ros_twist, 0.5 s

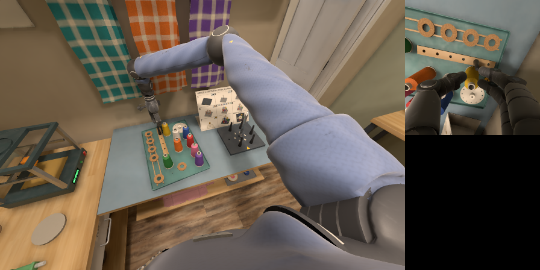R 891 49 148, -1 0 -100, 97 24 -1, 23, tips 0 -24 176, 15 22 178, -15 22 178. Base. Camera 135 -26 763, 65 -21 -73, -31 -95 0

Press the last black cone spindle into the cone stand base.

twist: {linear: {x: 0.008, y: 0.015, z: -0.022}, angular: {x: -0.02, y: -0.01, z: -0.01}}
gripper: {position: 0.024}
thumb: {thumb_x: 0.000, thumb_y: 0.000, thumb_z: 0.000}
index: {index_x: 0.000, index_y: 0.000, index_z: 0.000}
middle: {middle_x: 0.000, middle_y: 0.000, middle_z: 0.000}
cmd_vel: {linear: {x: 0.000, y: 0.000}, angular: {z: 0.000}}
